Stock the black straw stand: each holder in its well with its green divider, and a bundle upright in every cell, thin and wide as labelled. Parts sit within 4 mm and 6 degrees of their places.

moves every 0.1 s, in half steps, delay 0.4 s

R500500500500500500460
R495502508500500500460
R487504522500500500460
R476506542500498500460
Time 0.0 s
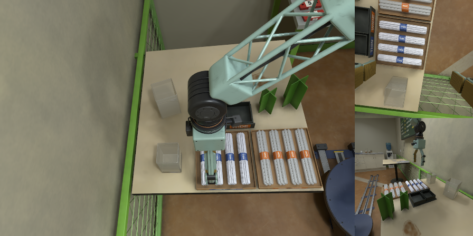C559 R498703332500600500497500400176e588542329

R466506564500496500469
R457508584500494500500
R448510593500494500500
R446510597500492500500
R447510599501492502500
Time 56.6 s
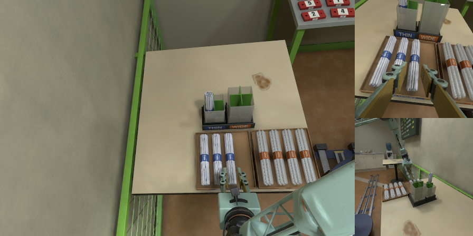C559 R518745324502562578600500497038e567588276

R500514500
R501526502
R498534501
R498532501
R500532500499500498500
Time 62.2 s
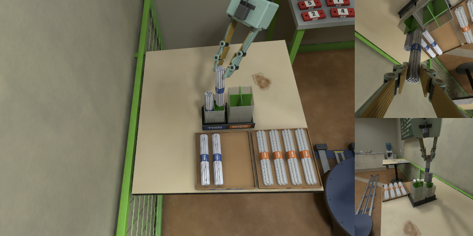C559 R515677398455578457569500428033e621529386

R500586500
R501594502
R500586500
R500570500
R502550499
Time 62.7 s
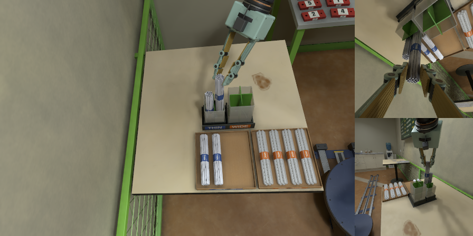C559 R514691398456578456569499428033e614537391

R500534500
R502516499
hold
hold
hold
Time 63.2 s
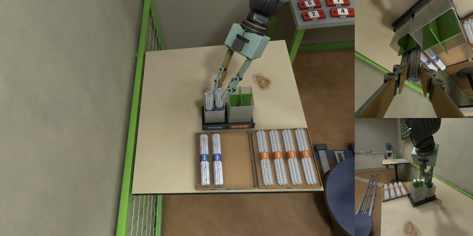C559 R514711399455578456569499428033e606547397

R498500501500500500508
hold
hold
R502500499
hold
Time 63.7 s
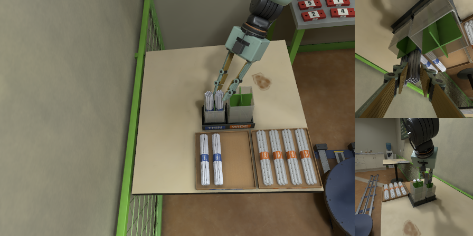C559 R515712398455578457569500428033e606548397

hold
hold
hold
hold
hold
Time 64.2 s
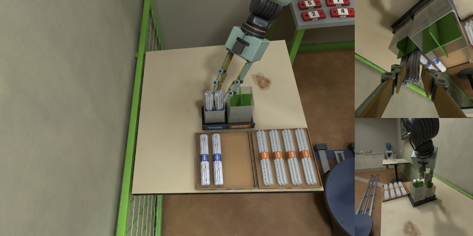C559 R515712398455578457569500428041e606548397

hold
hold
R500486500
R500470500
R500452500
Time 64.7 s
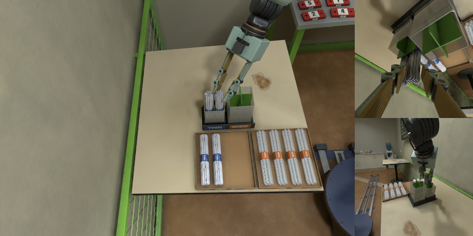C559 R515712398455578457569500428041e606548397

R499446498502500499500
R496442486507498496500
R496448470514494492497
R491470454522488487500
R488494444527486482500
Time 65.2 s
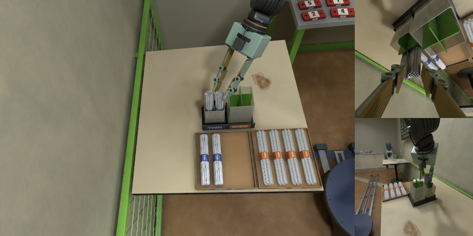C559 R514704399455578457569500428041e610542394

R486510441529486483500
R489518442531486482500
R490524443531486482500
R488528444532484483500
R491534442532484483500
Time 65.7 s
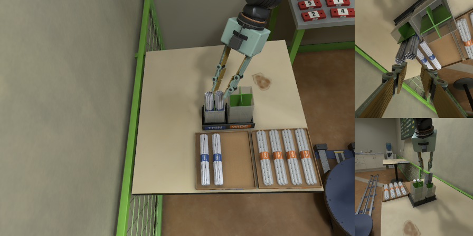C559 R513696388467589468575504434038e610533376

R491534442530486484500
R490538443530486484500
R491542445533484485500
R492542444533484485500
R494542443533486485500
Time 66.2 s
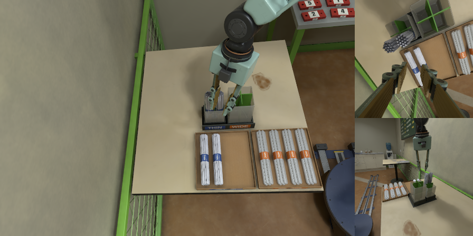C559 R510703373484598491585509447038e600535356

R493544446532486488500
R493544446532484488500
R495544445534486487500
R493544446535486489500
R493544446533486490500
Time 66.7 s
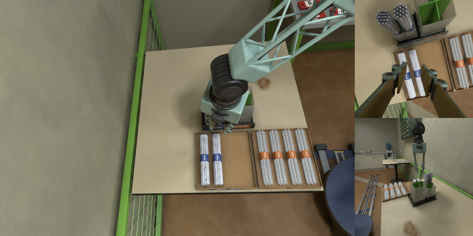C559 R508714358497598517592509462038e587544335

R497544448533486490500
R496546446533486490500
R496546446535486489500
R497546448536484490500
R497548448534484491500
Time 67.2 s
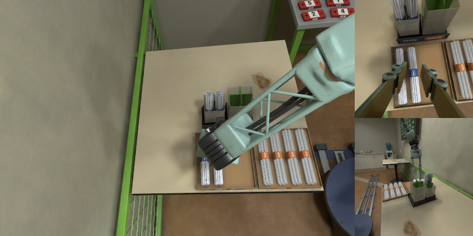C559 R506726344503589545597508477038e575559311

R499548452530486492500
R498548457526488494500
R500542472520492495500
R500532484512494497500
R500518496
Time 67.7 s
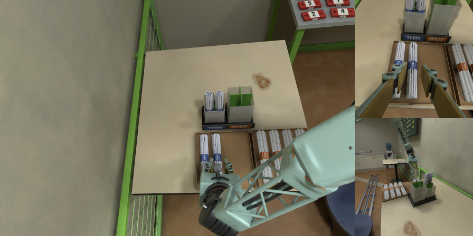C559 R505738330503571570600503492038e566583286

hold
hold
hold
R500512500
R500526500
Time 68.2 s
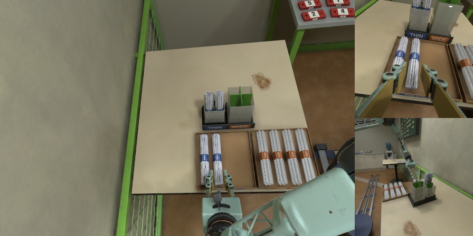C559 R505746324502561579600500498038e563594278

R500534500
R500534500
R502532499
R500528500
R500514500
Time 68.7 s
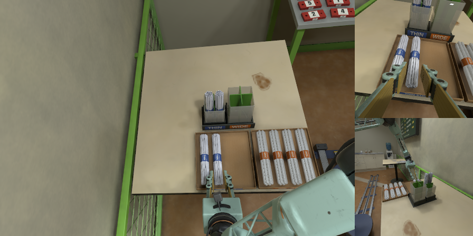C559 R505750324502562579600500498038e562598278

hold
hold
R500500500500500500493
hold
hold
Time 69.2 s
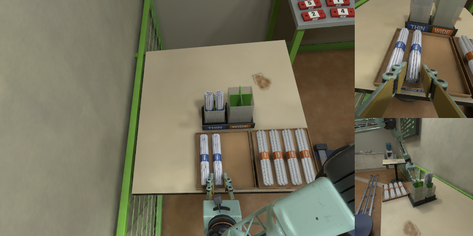C559 R505756324502561579600500498038e560602277

hold
hold
hold
R500486500500500500497
R500468500
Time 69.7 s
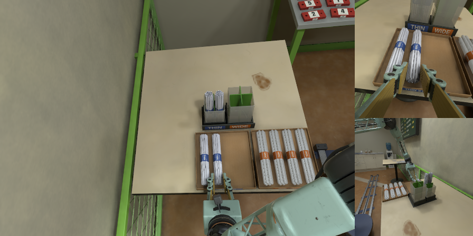C559 R505756324502561579600500498033e560602277

R501444502496502500500
R504426507493504500500
R509408515487506498500
R511400522481508500500
R516396528477512500500
R517396529474512499500
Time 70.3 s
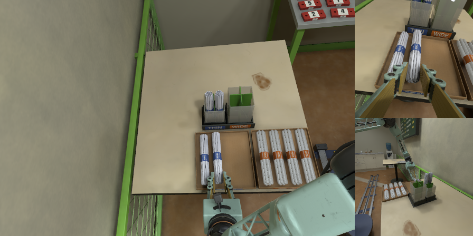C559 R505748325502563578600500497033e563592279

R516398530473512497500
R517396532472514496500
R515398533470514497500
R515400537468512498500
R516402542465512500500
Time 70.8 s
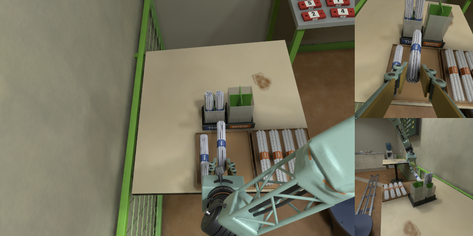C559 R509721331506576564600500491033e576561296

R514406547463512501500
R514412555463512501500
R512418560463510501500
R510426571463510501500
R508432581464510503500
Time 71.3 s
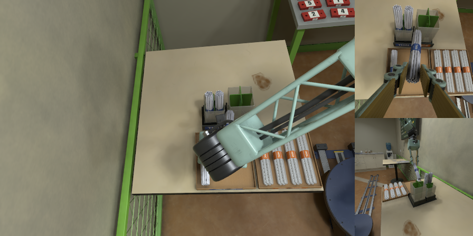C559 R513694340511592539598496482033e594537318

R505442590465508504500
R506450596468506505500
R502460601469506507500
R500468602470506508500
R495478605473504509500
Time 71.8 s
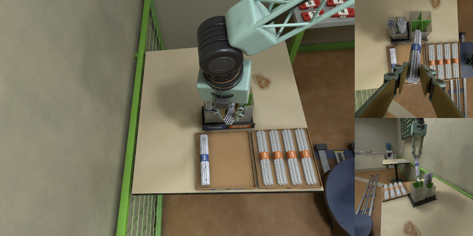C559 R516674359510599506597491476033e607527343

R492488605473504509500
R484500602470504513500
R476512600469504514500
R468522584468504517500
R460532566466504518500
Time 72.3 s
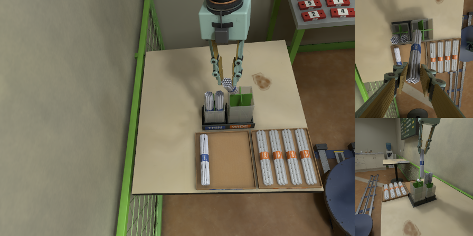C559 R516664386503598478596491474033e611529367

R459536545471504517500
R460540531474504515500
R469538514481502511500
R479534508489502509500
R491518501
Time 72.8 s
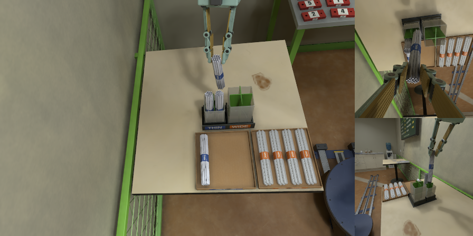C559 R508668408490586451596496473033e605546393

R499506498499502503500
hold
R500502500
R500502500
R501512497
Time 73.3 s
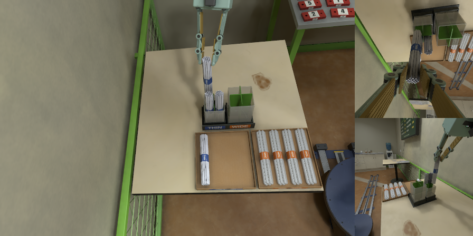C559 R502675412483579441596500472033e602554401

R500522496
R502532496
R503538498
R503550498
R500566500
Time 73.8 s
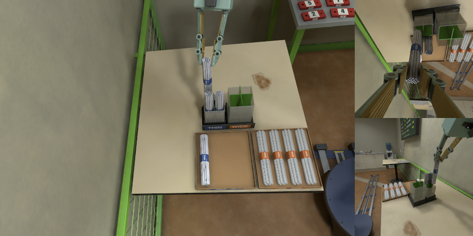C559 R502677411483579441596500472033e601555401

R498586501
R498596501
R498588501
R500570500
R501548502
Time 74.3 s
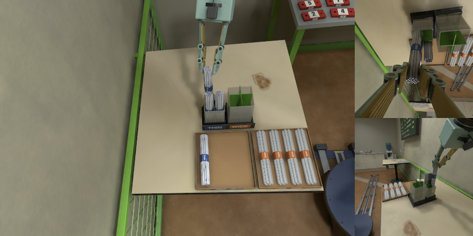C559 R503691411483579441596500472033e597562404

R500532500
R500516500
hold
hold
hold
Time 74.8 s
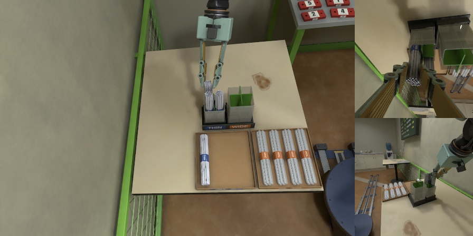C559 R502710411483578440596500472033e592571407

R500500500
R500500500500500500508
hold
hold
hold
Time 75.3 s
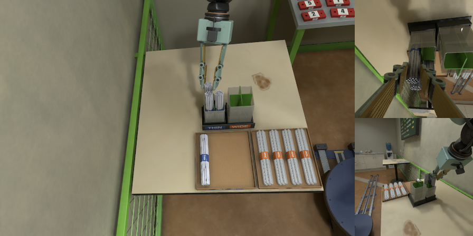C559 R502712411483579441596500472033e592571407

hold
hold
hold
R500486500
R500470500
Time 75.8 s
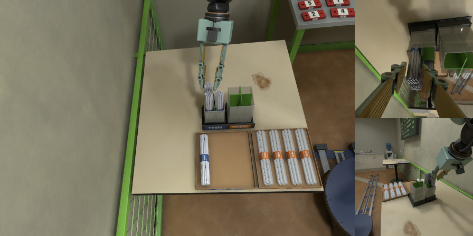C559 R502712411483579441596500472041e592571407

R500452500
R499444498
R497440483508498498500
R496444463518498494497
R492464440527496491500
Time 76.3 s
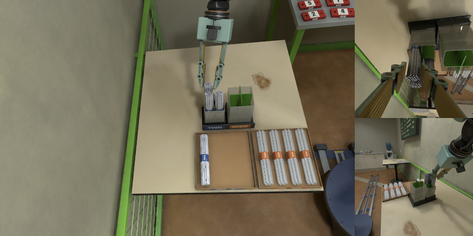C559 R502707411483579441596500472041e594568406

R492488428533494490500
R488506426536494490500
R488514426536494490500
R489520427538494489500
R489530427538494489500
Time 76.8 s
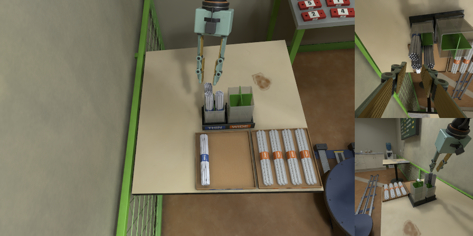C559 R501695402487587452596500473038e596553389

R489532427539494491500
R490538429537494492500
R489542430537492492500
R490546432537492492500
R489548430538494494500
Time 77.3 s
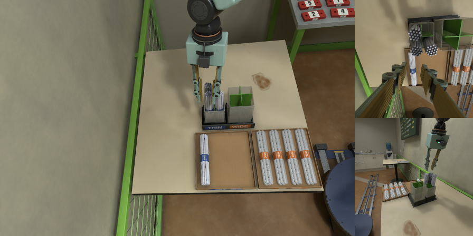C559 R498700382496598482598500478038e590546363

R489548430539494495500
R490552429539492495500
R491552431539492495500
R492552432537494496500
R491554433537494496500
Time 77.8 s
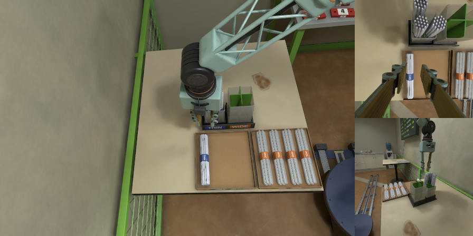C559 R495712364503599515599499484038e580552338

R494554434538494498500
R494556434538492498500
R496556435540492497500
R495558436538492498500
R497558439537494499500
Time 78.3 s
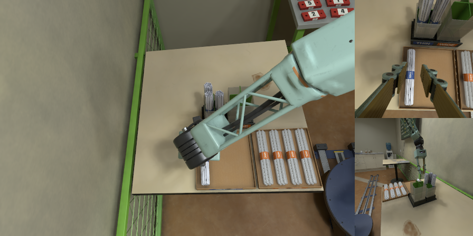C559 R493725345505588547600500490038e569568310

R498552450532494499500
R498546466521496499500
R500534484512496500500
R501520495
hold
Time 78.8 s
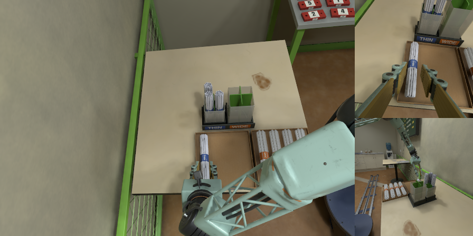C559 R491740328503568574600500496038e561594284

hold
hold
R500512500
R500524500
R500534500
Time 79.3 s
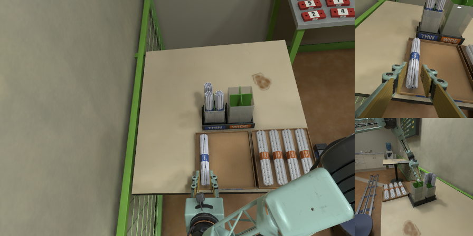C559 R491746325502561579600500498038e560601280

R501536502
R500532500500500500500
R500526500
R500516500
hold
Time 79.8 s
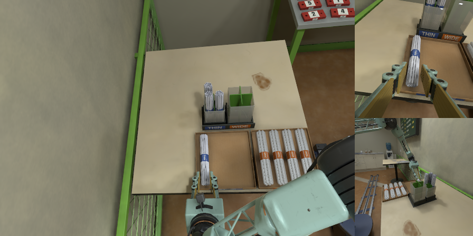C559 R491751325502562579600500498038e558606280

hold
R500498500500500500493
hold
hold
hold
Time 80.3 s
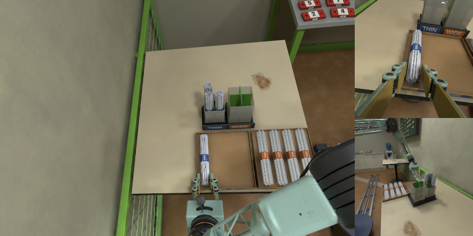C559 R491756325502561579600500498038e557609279

hold
hold
hold
hold
R500486500500500500497
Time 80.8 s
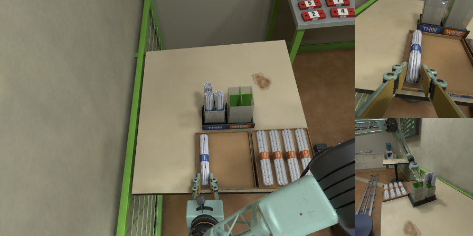C559 R491756325502561579600500498033e557609279

R500468500
R504444502497502502500
R509428507492506502500
R517410518483512503500
R526404524475516505500
R532402530469518507500
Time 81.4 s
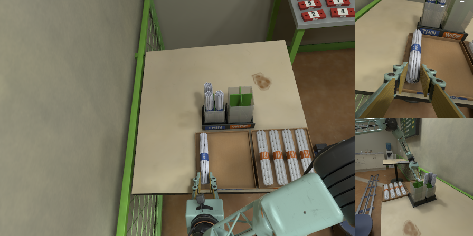C559 R492750325502562578600500498033e559603280

R534402531467520508500
R535404532467522508500
R535406532468522505500
R535408535468520505500
R535410535466520506500
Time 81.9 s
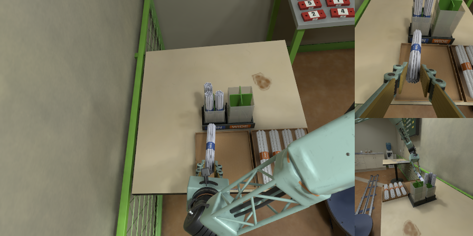C559 R498725331505578563599506485033e570570295

R533410536466520506500
R531414537466520506500
R529416541467520508500
R529420545467518510500
R528424551467518510500
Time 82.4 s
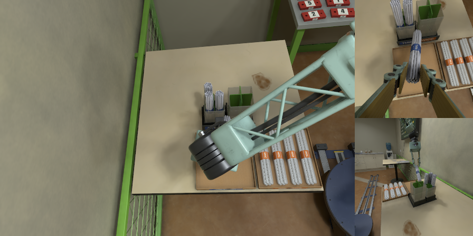C559 R508700340507593537594506467033e589542316

R527428561468518512500
R524434572469518514500
R525442581469516514500
R519450591471514515500
R513458597475514517500
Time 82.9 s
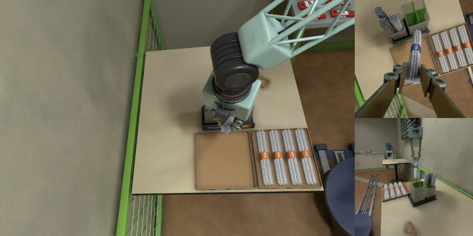C559 R515679353499600508587504450033e610524336

R508464600478512518500
R504470605481510518500
R499480605481510518500
R497490604482510520500
R492506600478510522500
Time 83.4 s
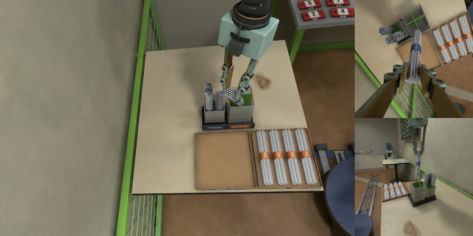C559 R520666377483597484579503438033e625517357

R489520590476510521500
R481542570475510520500
R481552542477508516500
R486550520483506510500
R491538505491504505500
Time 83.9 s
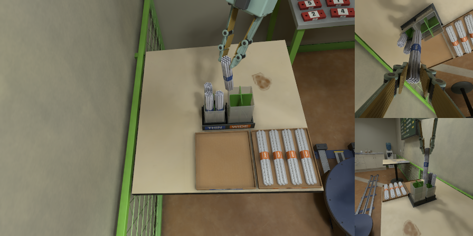C559 R519665404464587467572503431033e628522379

R497520499498502504500
R499506498
hold
hold
R498512497
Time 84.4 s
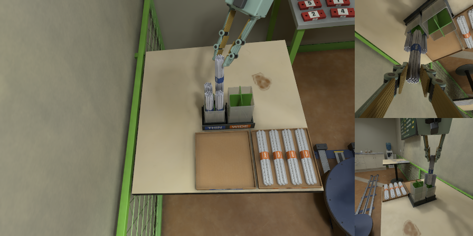C559 R515675410456579457569499428033e623531392

R499522494
R497532495
R498536497
R499552498
R499568498
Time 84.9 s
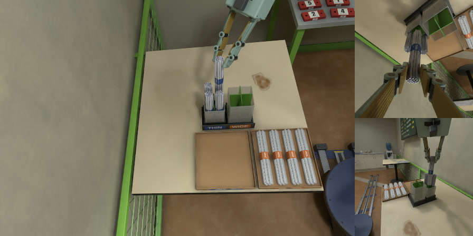C559 R515678409455579457569500428033e622532392

R500586500
R498594501
R501588502
R501570502
R501548502
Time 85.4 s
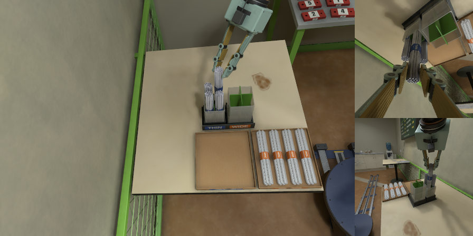C559 R515694409456579457569500428033e615540397

R500534500
R502516499
R502504499
R500500500
hold
